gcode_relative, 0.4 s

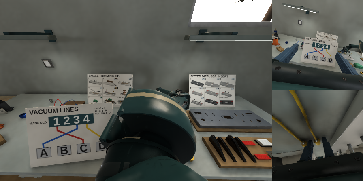R 94 -703 16, 61 21 -76, -33 94 -1, 28. L 383 111 399, 28 -96 -7, -96 -28 -3, 110. Base. Head -79 32. Camera 46 -88 574, 16 -84 -52, -98 -18 0

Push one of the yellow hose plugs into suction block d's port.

T1 G91 G1 X1.8 Y0.5 Z0.0
